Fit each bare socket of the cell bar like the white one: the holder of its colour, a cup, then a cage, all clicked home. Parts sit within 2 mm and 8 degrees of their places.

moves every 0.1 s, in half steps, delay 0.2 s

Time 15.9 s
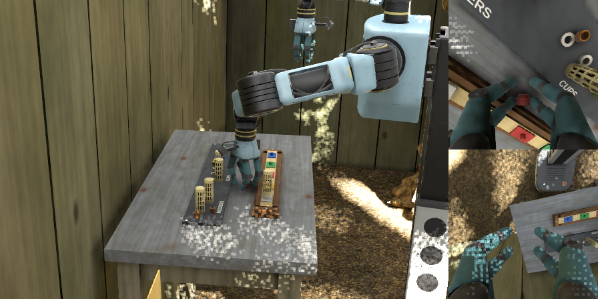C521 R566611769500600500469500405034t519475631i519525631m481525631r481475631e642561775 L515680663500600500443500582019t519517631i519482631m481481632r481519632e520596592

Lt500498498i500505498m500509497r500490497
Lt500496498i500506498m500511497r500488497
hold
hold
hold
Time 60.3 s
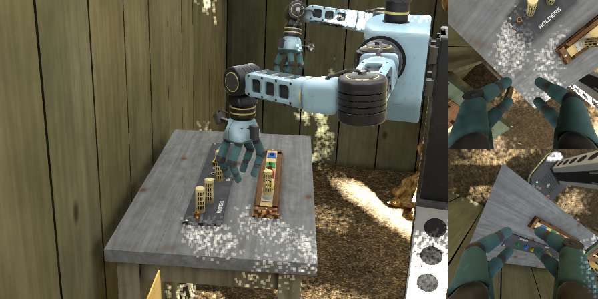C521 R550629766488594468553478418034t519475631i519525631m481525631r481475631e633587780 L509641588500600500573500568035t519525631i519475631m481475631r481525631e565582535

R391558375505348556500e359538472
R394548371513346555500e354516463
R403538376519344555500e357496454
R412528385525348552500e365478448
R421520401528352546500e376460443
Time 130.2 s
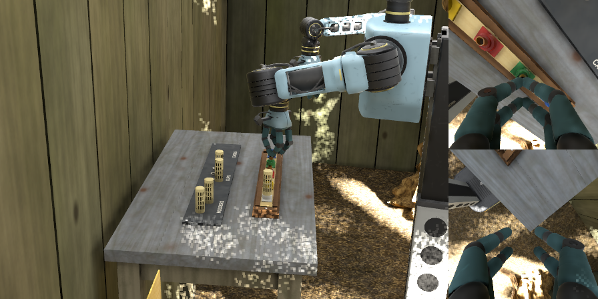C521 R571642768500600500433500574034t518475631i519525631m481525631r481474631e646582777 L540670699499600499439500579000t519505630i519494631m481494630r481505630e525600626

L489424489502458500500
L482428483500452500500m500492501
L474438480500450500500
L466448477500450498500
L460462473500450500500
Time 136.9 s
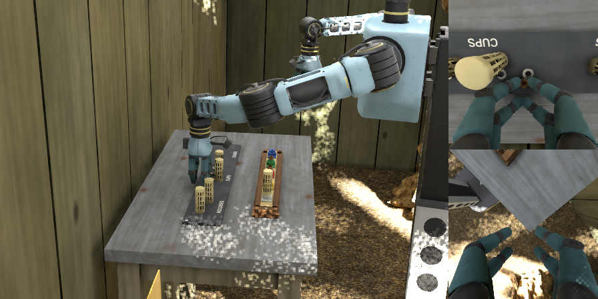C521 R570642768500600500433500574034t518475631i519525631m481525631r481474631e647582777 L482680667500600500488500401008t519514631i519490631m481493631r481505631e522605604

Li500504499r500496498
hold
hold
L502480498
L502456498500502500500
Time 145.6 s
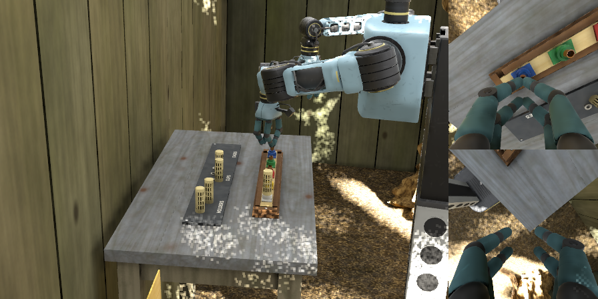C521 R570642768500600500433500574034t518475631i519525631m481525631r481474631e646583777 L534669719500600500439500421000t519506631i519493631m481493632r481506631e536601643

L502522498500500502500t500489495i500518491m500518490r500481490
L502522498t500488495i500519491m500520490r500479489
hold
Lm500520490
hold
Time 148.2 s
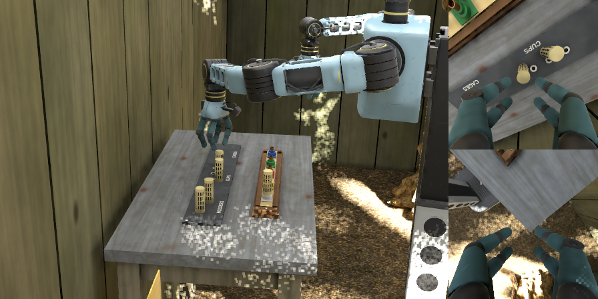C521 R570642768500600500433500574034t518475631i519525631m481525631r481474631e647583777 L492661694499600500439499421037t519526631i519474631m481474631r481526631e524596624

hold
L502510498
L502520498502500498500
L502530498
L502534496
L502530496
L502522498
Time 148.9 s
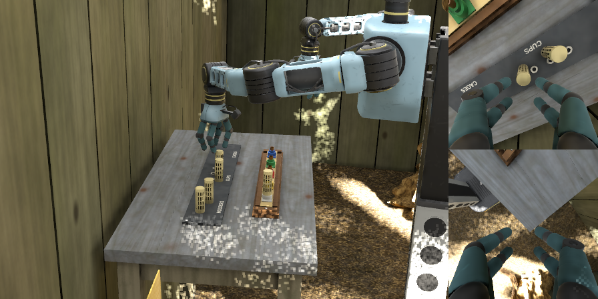C521 R570642768500600500433500574034t518475631i519525631m481525631r481474631e647583777 L492664694500600500439500421037t519526631i519474631m481474631r481526631e524597625

L502512498
hold
hold
hold
Lt500494500i500506500m500506500r500494500
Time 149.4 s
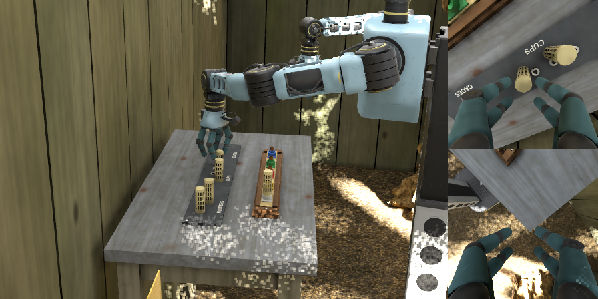C521 R570642768500600500433500574034t518475631i519525631m481525631r481474631e647583777 L492669694500600500439500421037t519526631i519474631m481474631r481526631e525599626

Lt500488500i500512500m500512500r500488500
Lt500488500i500512500m500512500r500488500
Lt500498499i500503499m500503499r500497499
Lt500497498i500507497m500505497r500494497
Lt500495498i500510496m500507497r500493497
Lt500494498
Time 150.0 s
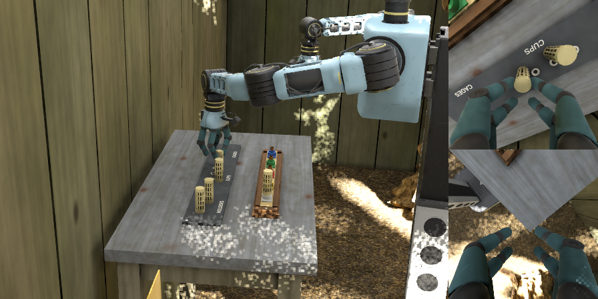C521 R570642768500600500433500574034t518475631i519525631m481525631r481474631e647583777 L492668694500600500439500421021t519518632i519481632m481484631r481516631e525599626

Lt500494498
Lt500493498i500509497r500497499
Lt500494498
hold
hold
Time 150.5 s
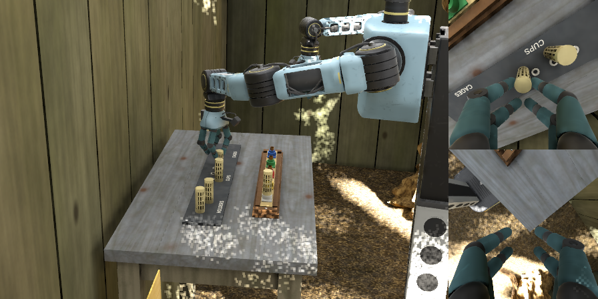C521 R570642768500600500433500574034t518475631i519525631m481525631r481474631e647583777 L492669694500600500439500421020t519517630i519482631m481491628r481509628e525599626

L502482498
L506464499
L519442506
L536432517
L561428533
L584434547
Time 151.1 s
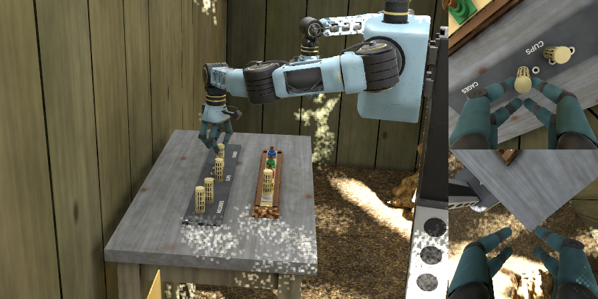C521 R570642768500600500433500574034t518475631i519525631m481525631r481474631e647583777 L494663695500600501439500421020t519517630i519482631m481491628r481508628e524597625

L601446557500500500500
L610460563
L614472564502500500500
L614484566
L612502564
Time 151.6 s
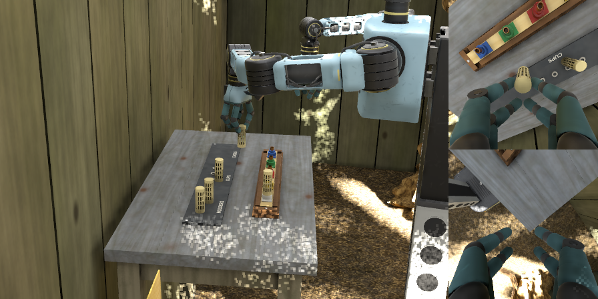C521 R570642768500600500433500574034t518475631i519525631m481525631r481474631e646583777 L514651707499600501439500421020t519517630i519482631m481491628r481508628e526592631

L604516559
L580528543
L553532527
L529524513
hold
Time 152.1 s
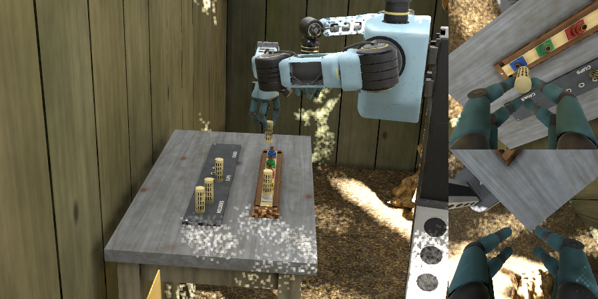C521 R570642768500600500433500574034t518475631i519525631m481525631r481474631e646583777 L533654718500600501439500421020t519517630i519482631m481491628r481508628e532594641

hold
hold
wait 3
L500504496
L499508494
L499514494
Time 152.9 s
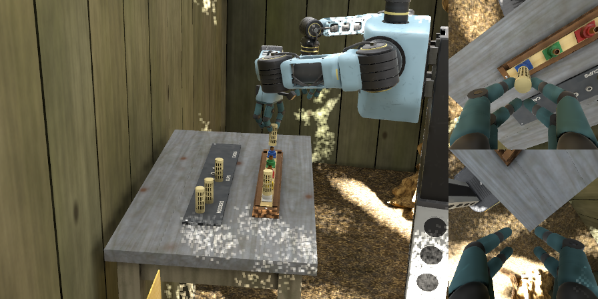C521 R570642768500600500433500574034t518475631i519525631m481525631r481474631e646583777 L535655719500600501439501421020t519517630i519482631m481491628r481508628e533595642

L502514496
L502514498
L502512498
L502512498
L502512498
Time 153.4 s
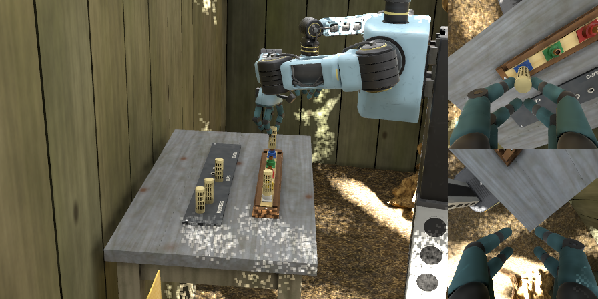C521 R570642768500600500433500574034t518475631i519525631m481525631r481474631e646583777 L534658719500600501439501421020t519517630i519482631m481491628r481508628e534597642

L502512498
L502510496
L502506496
hold
hold
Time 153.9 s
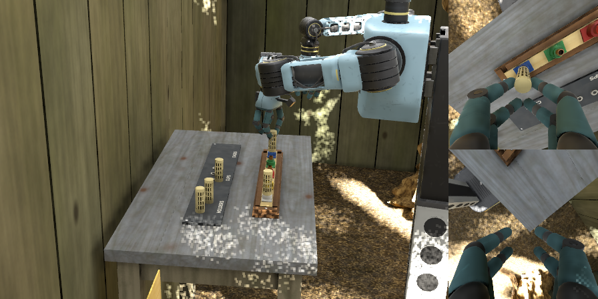C521 R570642768500600500433500574034t518475631i519525631m481525631r481474631e646583777 L534661719500600501439501421020t519517630i519482631m481491628r481508628e534597642

L502502498t500491497i500515495m500505498r500495498
L502504498t500480491i500530484m500520488r500480488
L502506498t500469482i500544469m500534474r500467474
L502506498t500467480i500547464m500534471r500466471
L502508496i500547463m500534471
L500512496
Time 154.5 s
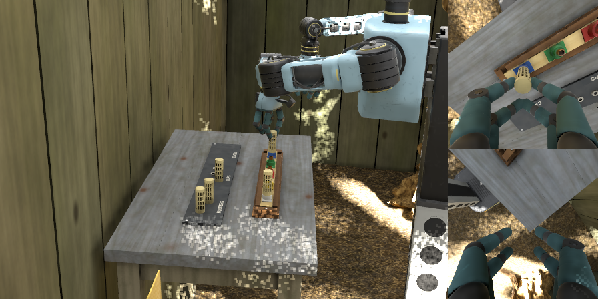C521 R570642768500600500433500574034t518475631i519525631m481525631r481474631e646583777 L534661719500600501439501421017t519516629i519483630m481495626r481504626e534598642

L500516496
L500518498500500502500
L500522498
L500524498
L498526498
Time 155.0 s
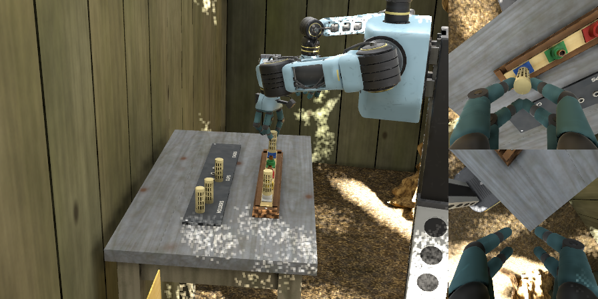C521 R571641768500600500433500574034t518475631i519525631m481525631r481474631e646582777 L535662719500600501439501421016t519515629i519483630m481495626r481504626e535598642

hold
L500524498
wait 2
L500514498t500472485i500542471m500529478r500472478
L500504496t500478490i500536479m500522486r500478486
L500496496t500483494i500529486m500515492r500486492
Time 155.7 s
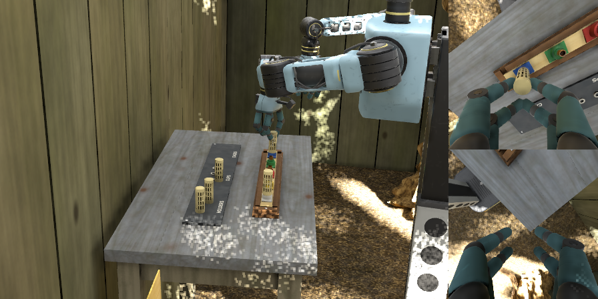C521 R571641768500600500433500574034t518475631i519525631m481525631r481474631e646582777 L535663719501600501439501421016t519515629i519483630m481495626r481504626e535598643

L500490498t500487496i500524490m500510495r500490495
L502488498t500488497i500520492m500507497r500493497
L502488496t500489497i500518494m500505498r500495498
Lt500490497i500516494m500504498r500496498
Li500515495m500503499r500497499
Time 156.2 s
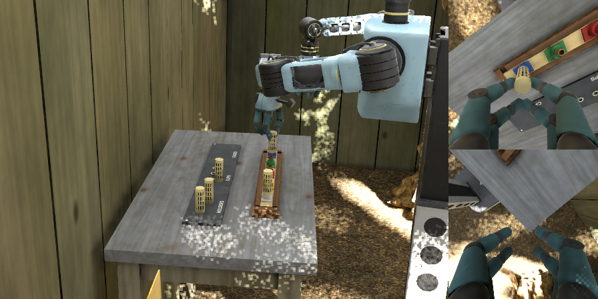C521 R570642768500600500433500574034t518475631i519525631m481525631r481474631e646583777 L534662719500600501439501421018t519516630i519482631m481494627r481505627e534598642

Lt499491497i500515495m500502499r500498499
Lt499492497i500514495r500499499
Lm500502499
Li500513495m500501499r500499499
Lr500499500
Li500513496
hold
Lt500493498m500501500
L502500498
L502502498
L502506498
hold
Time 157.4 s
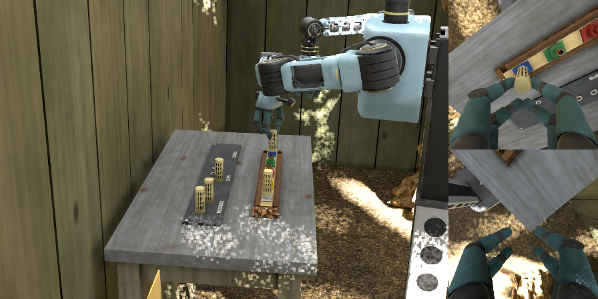C521 R570642768500600500433500574034t518475631i519525631m481525631r481474631e646583777 L534661719499600501439501421019t518517631i519482631m481492628r481507628e534597642

L502504498
hold
Li499512496
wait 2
Lt500496499i499506498m500501500r500499500
Lt500500501i500501500m500499500r500499500
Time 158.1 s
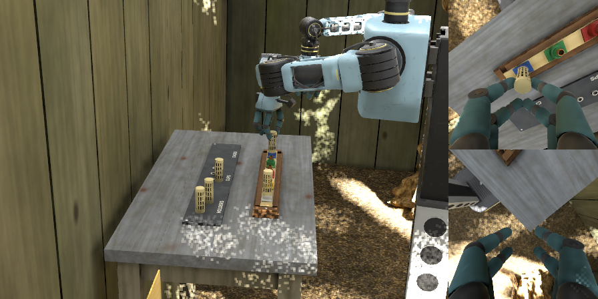C521 R570642768500600500433500574034t518475631i519525631m481525631r481474631e646583777 L534661719499600501439501421022t518518631i519481631m481491628r481507628e534598642

Lt500502500i500498500m500498500r500502500
Lt500504500i500496500m500496500r500505500
Lt500507499i500493499m500489501r500512501
Lt500507499m500488502r500513502
Lt500504500i500497500m500489503r500512503
Lm500492502r500508502
Li500501500
Li500501500
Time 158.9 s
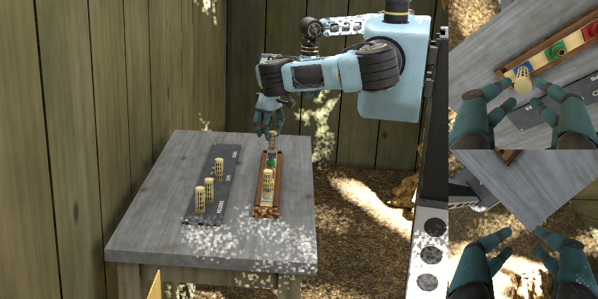C521 R570642768500600500433500574034t518475631i519525631m481525631r481474631e646583777 L534662719499600501439501421035t518525630i519475631m481480630r481520630e534598642

Lt500499500r500502500
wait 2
L502482496t500502500i500499500m500497500r500502500
L499462494
L495432490m500498500
L486410481i500499500
L466402461500502500500
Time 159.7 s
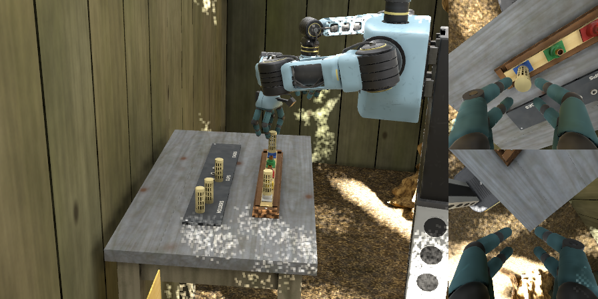C521 R570642768500600500433500574034t518475631i519525631m481525631r481474631e646583777 L534659719499600501439501421035t518526631i519475631m481475631r481525631e534597642

L447408440500504500500
L429428422
L418448409498504500500
L409472404498506498500
L407490400
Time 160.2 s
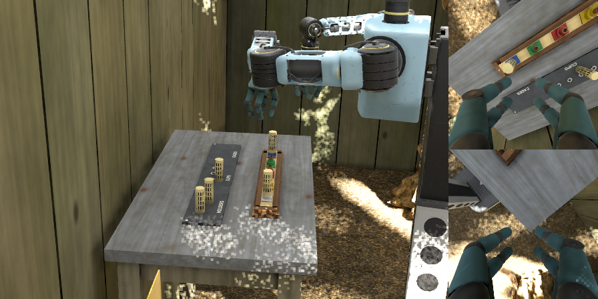C521 R570642768500600500433500574034t518475631i519525631m481525631r481474631e646583777 L525641710499600502438501422036t518526631i519474631m481474631r481525631e525588630

L407512400498506500500
L409530402
L414548407498504500500
L420566415498504500500
L433582428498504500500
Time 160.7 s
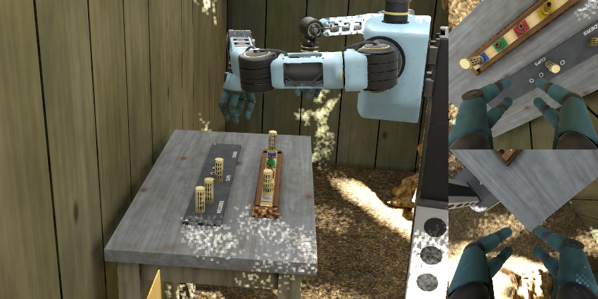C521 R570642768500600500433500574034t518475631i519525631m481525631r481474631e647583777 L507640692500600501435501424036t518526631i519474631m481474631r481525631e520588615

L447590442
L466584461500504502500
L482566477
L493540489
L499520494500500500500
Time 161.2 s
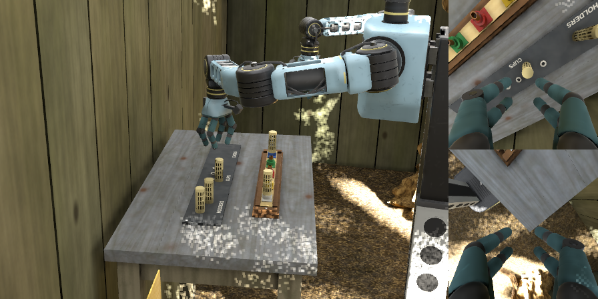C521 R570642768500600500433500574034t518475631i519525631m481525631r481474631e647583777 L494656679500600500433500426036t518526631i519474631m481474631r481525631e519595606

hold
hold
hold
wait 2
L502508498
L502518498
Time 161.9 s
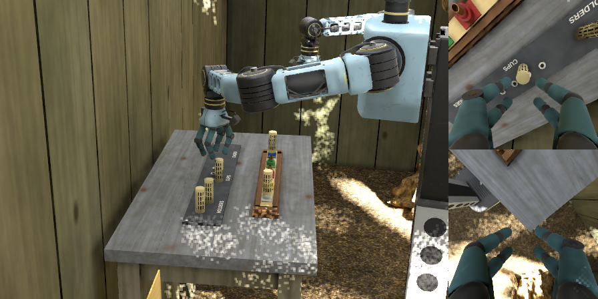C521 R570642768500600500433500574034t518475631i519525631m481525631r481474631e647583777 L493662677500600500433500426036t518526631i519474631m481474631r481525631e520597606

L502528498
L502532498
L502528498
L502522498
L502512498
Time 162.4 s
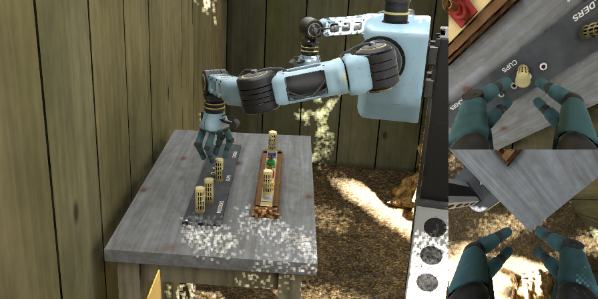C521 R570642768500600500433500574034t518475631i519525631m481525631r481474631e647583777 L492666677500600500433500426036t518526631i519474631m481474631r481525631e520599607

hold
hold
hold
Lt500495500i500506500m500505500r500495500
Lt500488500i500512500m500512500r500489500
Lr500489500
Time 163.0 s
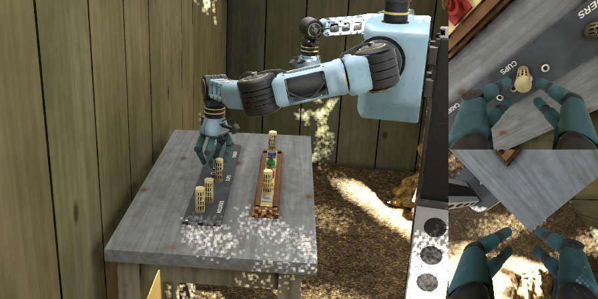C521 R570642768500600500433500574034t518475631i519525631m481525631r481474631e647583777 L493669678500600500433500426036t518526631i519474631m481474631r481525631e521600607

Lt500499500i500502500m500502500r500498500
Lt500498498i500506497m500504498r500495498
Lt500495498i500510496m500506497r500494497
hold
Lt500493498m500506498r500494498
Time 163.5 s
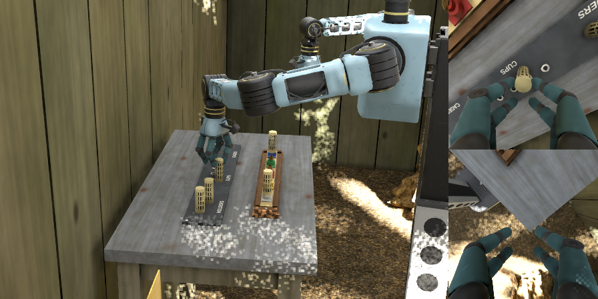C521 R570642768500600500433500574034t518475631i519525631m481525631r481474631e647583777 L493669678500600500433500426022t518519631i519481631m481483631r481517631e521600607

hold
hold
L502480498i500509497r500499500
L506460495
L521438488
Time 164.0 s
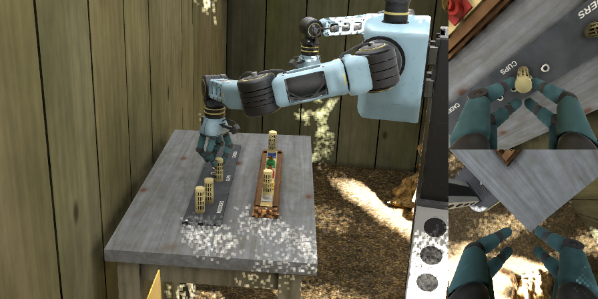C521 R570642768500600500433500574034t518475631i519525631m481525631r481474631e647583777 L493669678500600500433500426020t518518630i519482631m481490628r481510628e521600607

L540424476
L567424462
L590432450
L609450440500500500500
L619466435
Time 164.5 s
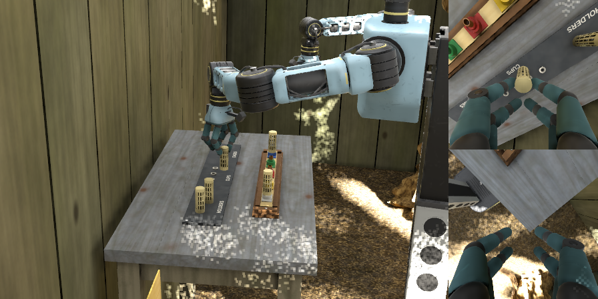C521 R570642768500600500433500574034t518475631i519525631m481525631r481474631e647583777 L498657675499600501433500426020t518518630i519482631m481490628r481509628e519595601

L621488435498500500500
L613508438
L588526450
L561534466
L534528481
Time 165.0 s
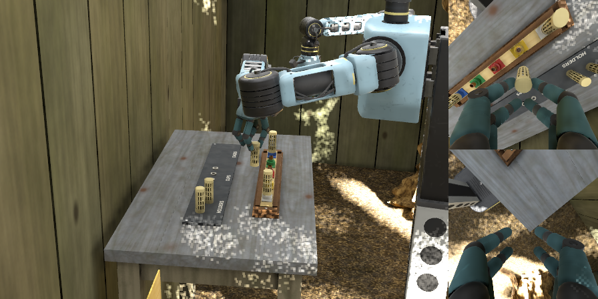C521 R570642768500600500433500574034t518475631i519525631m481525631r481474631e646583777 L522652662498600501433499426020t518518630i519482631m481490628r481509628e521595584

hold
hold
hold
hold
hold
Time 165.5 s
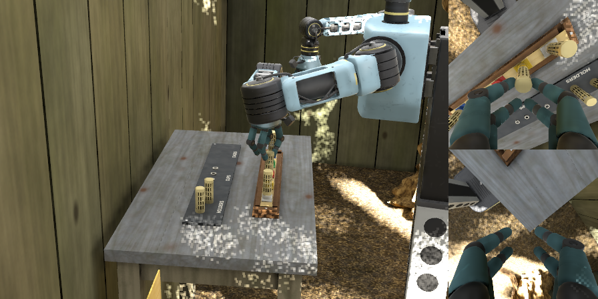C521 R570642768500600500433500574034t518475631i519525631m481525631r481474631e646583777 L528656659498600500433499426020t518518630i519482631m481490628r481509628e522596582

hold
L500504498
L502508498502500500500
L502512498
L502514496
L502514496
L502512498
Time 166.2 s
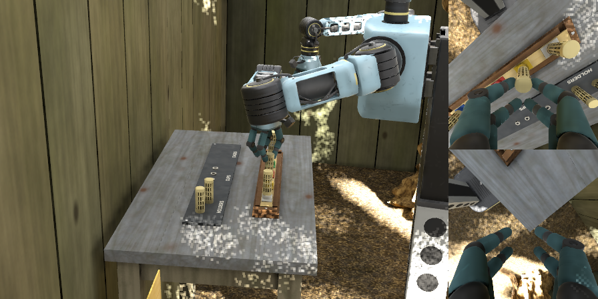C521 R570642768500600500433500574034t518475631i519525631m481525631r481474631e646583777 L528658659499600501433500426020t518518630i519482631m481490628r481509628e522597582

L502512498
L502512498
L502512498
L500510498
hold
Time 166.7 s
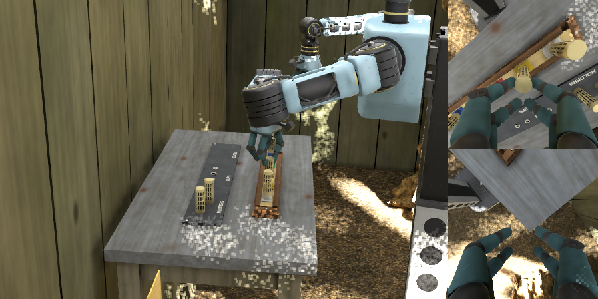C521 R570642768500600500433500574034t518475631i519525631m481525631r481474631e646583777 L528660658499600501433500426020t518518630i519482631m481490628r481509628e522598582

hold
L502502498
hold
L502500498
hold
Lt500486495i500522491m500513494r500488494
L502502498t500475487i500538477m500528482r500473482
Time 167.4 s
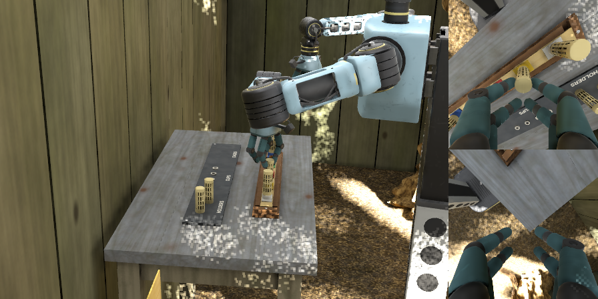C521 R570642768500600500433500574034t518475631i519525631m481525631r481474631e646583777 L528661659499600501433500426020t518518630i519482631m481490628r481509628e523599582

Lt500467479i500547463m500536470r500465470
L502504498m500533472r500467472
L502506498t501468481i500547462m500533472r500467472
L500510496
L500514496
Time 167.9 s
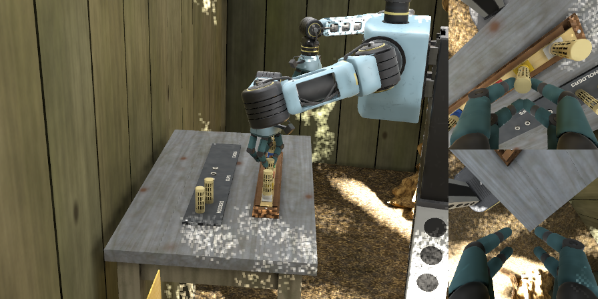C521 R570642768500600500433500574034t518475631i519525631m481525631r481474631e646583777 L528662659499600501433500426017t518516629i519483630m481496626r481505626e523599582

L502516496
L502520498
L502522498
L502524496
L502526496
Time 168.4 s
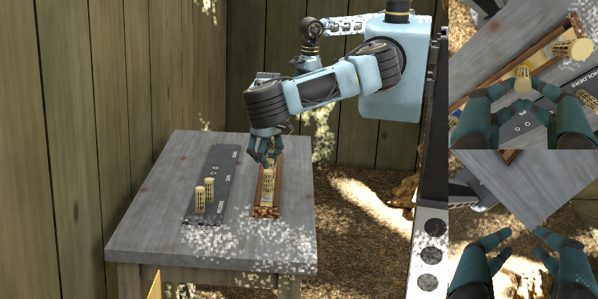C521 R571642768500600500433500574034t518475631i519525631m481525631r481474631e646582777 L528662659499600501433500426016t519516629i519484630m481496626r481505626e523599582

L502526496
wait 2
L502514496t499471485i500542471m500528479r500472479
L502502496t499477490i500536479m500522486r500478486
L502496496t500482493i500528486m500514492r500485492
L502490496t500485495i500523490m500510495r500490495
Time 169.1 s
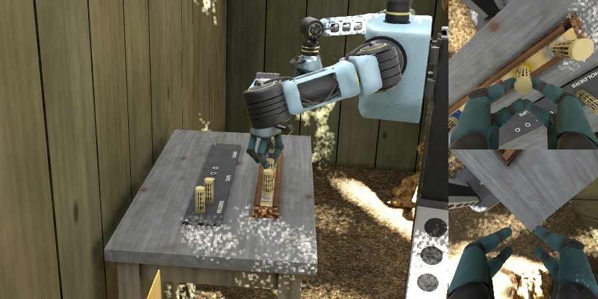C521 R571642768500600500433500574034t518475631i519525631m481525631r481474631e646583777 L528662659500600500433500426017t518516629i519484630m481495626r481505626e523600583

L502490496t500487496i500520492m500507497r500493497
L502490498t500489497i500518493m500505498r500495498
L502492498t500490497i500517493m500503498r500496498
Lt500491497i500516494m500502499r500497499
Li500515495m500502499r500498499
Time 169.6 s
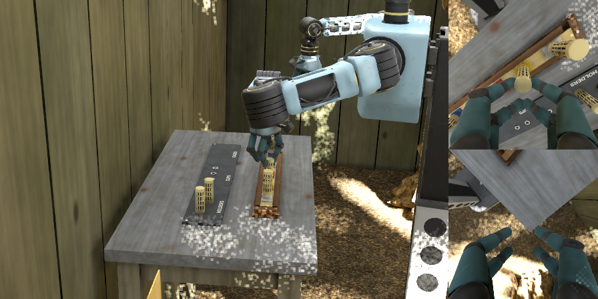C521 R570641768500600500433500574034t518475631i519525631m481525631r481474631e646583777 L528661659499600501433500426019t518517630i519483631m481494627r481506627e523599582

Li500514495m500502499
Lt500492497m500501499r500499499
Lt500492498m500501500r500499500
Li500513496
Lm500501500
hold
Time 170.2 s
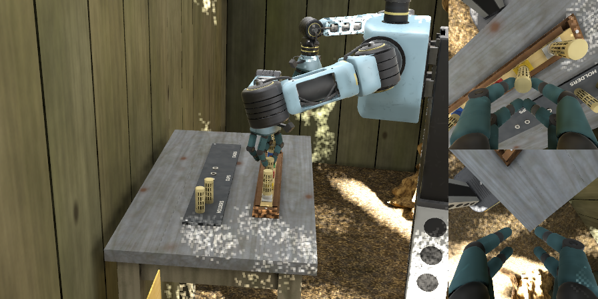C521 R570641768500600500433500574034t518475631i519525631m481525631r481474631e646583777 L528660659499600501433500426019t518517630i519482631m481493627r481507627e523599582

hold
L502480498
L502462500500502500500
L504450518500504500500
L508454541502506500500
